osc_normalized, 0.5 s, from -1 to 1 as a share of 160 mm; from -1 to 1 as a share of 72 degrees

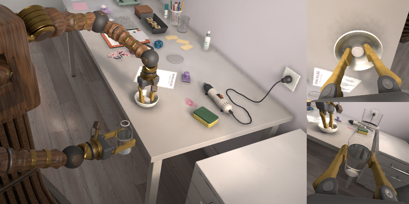R 449 288 86, 13 98 -18, 99 -13 0, 51. L 295 571 25, 0 0 -100, -28 -96 0, 30. Camera 989 -260 865, -49 62 -62, 74 67 8

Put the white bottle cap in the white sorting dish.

[0.000, 0.000, 0.000, 0.000, 0.000, 0.000, 0.06, 0.001, -0.006, -0.005, -0.002, 0.006, 0.004, 0.11]
